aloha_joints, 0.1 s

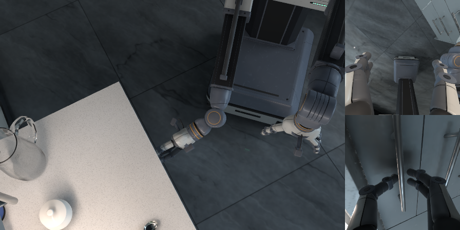R joints -4 69 212 -82 -45 -79, 802 -286 802, 67 -66 -35, -24 25 -94, 16, tips 0 -16 143, 12 17 145, -12 17 145. L joints -6 103 237 0 -103 96, 688 100 1018, 0 0 -100, 0 -100 0, 126, tips 0 75 145, 12 -74 147, -12 -74 147. Torso joints 606. Camera 1077 -74 2072, -32 -15 -93, -30 95 -5
[-0.109, 1.797, 0.237, 0.000, -1.797, 1.679, 1.00, 0.000, 0.075, 0.145, 0.012, -0.074, 0.147, -0.012, -0.074, 0.147, -0.076, 1.201, 0.212, -1.433, -0.794, -1.385, 0.13, 0.000, -0.016, 0.143, 0.012, 0.017, 0.145, -0.012, 0.017, 0.145, 0.606]

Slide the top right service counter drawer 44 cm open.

[-0.109, 1.797, 0.237, 0.000, -1.798, 1.679, 1.00, 0.000, 0.075, 0.145, 0.012, -0.074, 0.147, -0.012, -0.074, 0.147, -0.073, 1.201, 0.213, -1.434, -0.790, -1.385, 0.23, 0.000, -0.024, 0.146, 0.012, 0.023, 0.147, -0.012, 0.023, 0.147, 0.606]
